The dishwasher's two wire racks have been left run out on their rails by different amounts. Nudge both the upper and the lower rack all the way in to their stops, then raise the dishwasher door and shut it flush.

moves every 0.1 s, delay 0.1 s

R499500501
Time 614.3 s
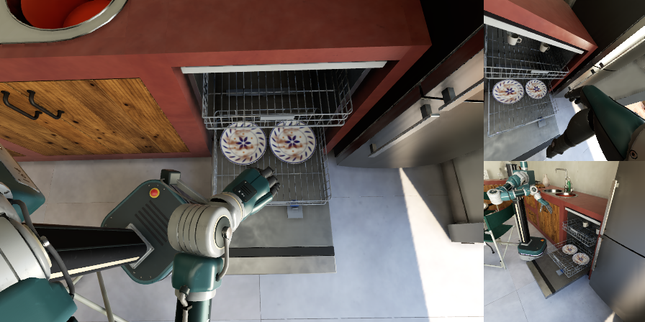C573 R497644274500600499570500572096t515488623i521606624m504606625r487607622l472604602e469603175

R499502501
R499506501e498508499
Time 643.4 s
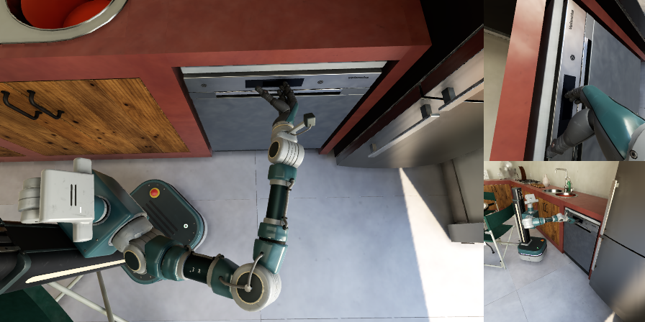C573 R516667356448497585570556545096t515488623i521606624m504606625r487607622l472604602e501662224

R501499482
R503499470
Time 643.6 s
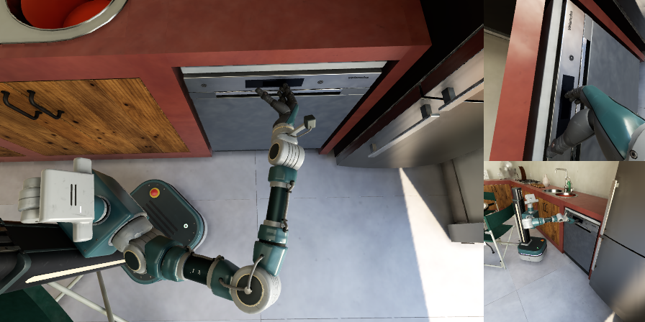C573 R517667354448497585570556545096t515488623i521606624m504606625r487607622l472604602e501662223

R505499462
R506500456
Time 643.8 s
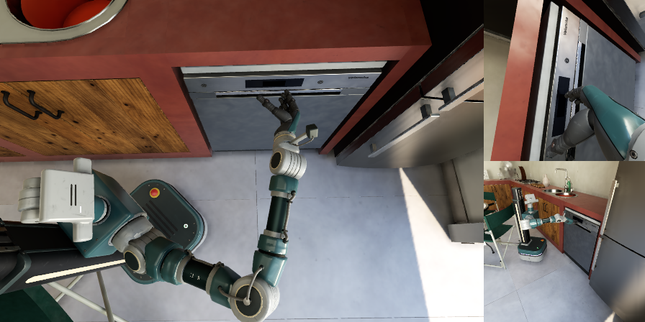C573 R518667347448497585570556545096t515488623i521606624m504606625r487607622l472604602e500664218

R505500455
R505499457
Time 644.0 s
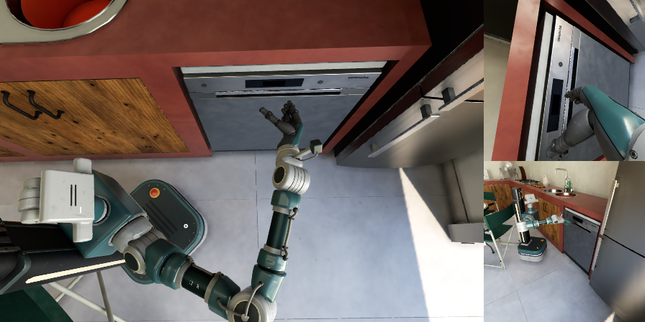C573 R519667337448497585570556545096t515488623i521606624m504606625r487607622l472604602e499668210

R505499462
R503500472
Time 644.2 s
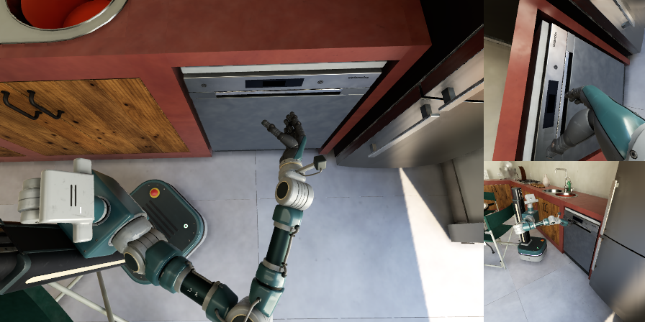C573 R521667328448497585570556545096t515488623i521606624m504606625r487607622l472604602e497673202

R502500482
R500499491
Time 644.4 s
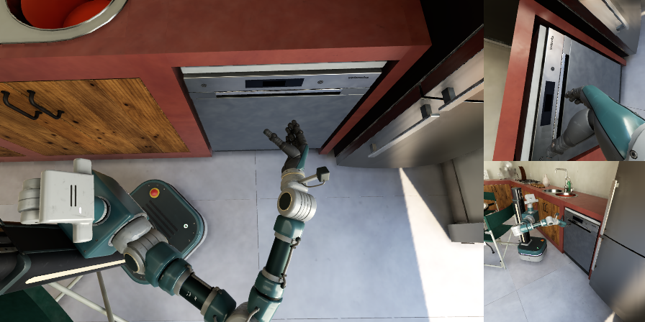C573 R522667323448497585570556545096t515488623i521606624m504606625r487607622l472604602e495676198

hold
hold
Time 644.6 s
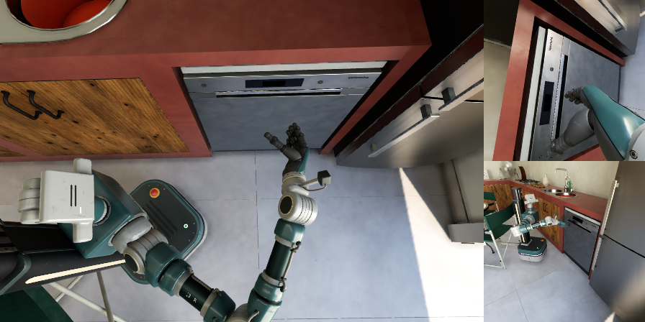C573 R522667321448497585570556545096t515488623i521606624m504606625r487607622l472604602e495678196

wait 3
R498500500
hold
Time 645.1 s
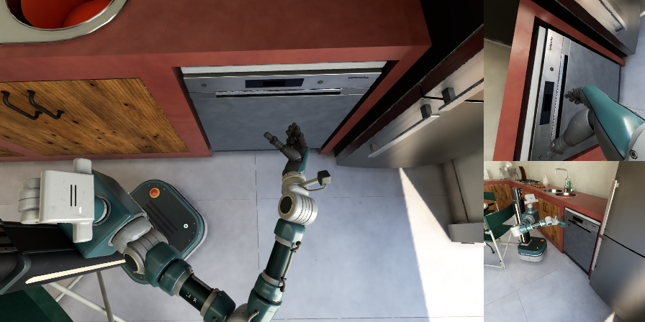C573 R522667321448497585570556545096t515488623i521606624m504606625r487607622l472604602e495678196

hold
hold
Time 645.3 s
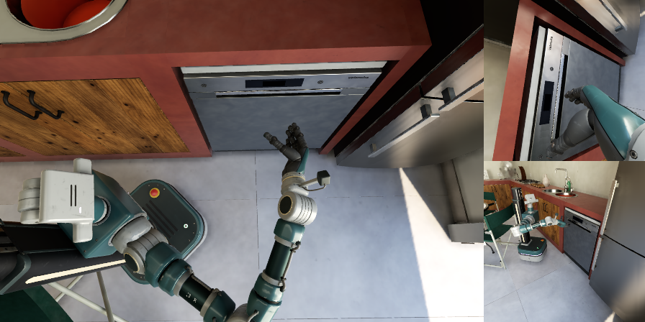C573 R522667321448497585570556545096t515488623i521606624m504606625r487607622l472604602e494678196

hold
hold
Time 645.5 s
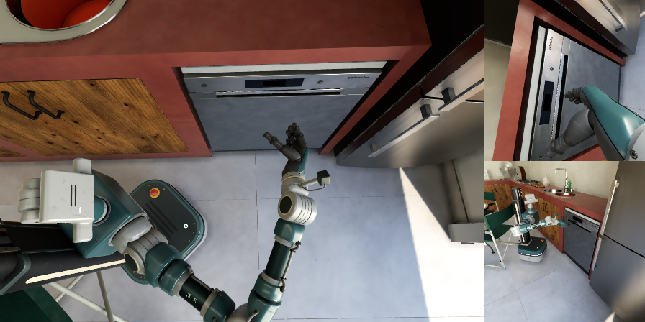C573 R522667321448497585570556545096t515488623i521606624m504606625r487607622l472604602e494678196

hold
hold
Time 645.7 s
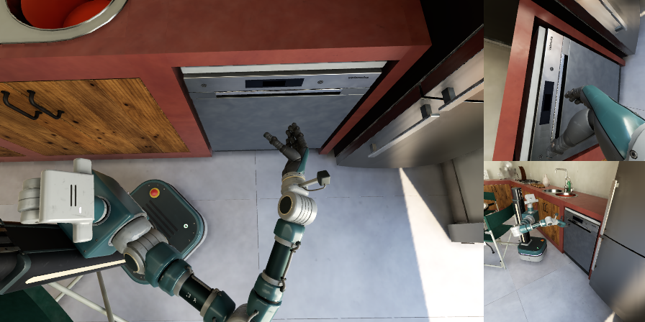C573 R522667321448497585570556545096t515488623i521606624m504606625r487607622l472604602e494678196

hold
hold
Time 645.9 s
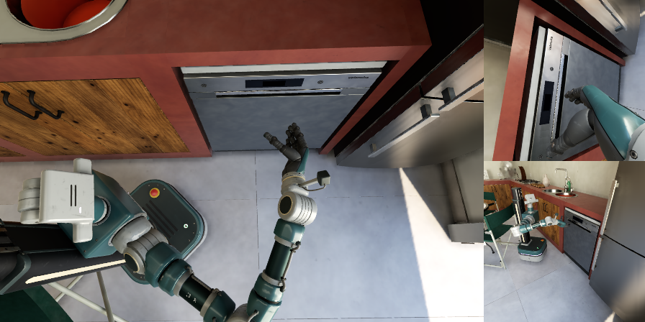C573 R522667321448497585570556545096t515488623i521606624m504606625r487607622l472604602e494678196

done
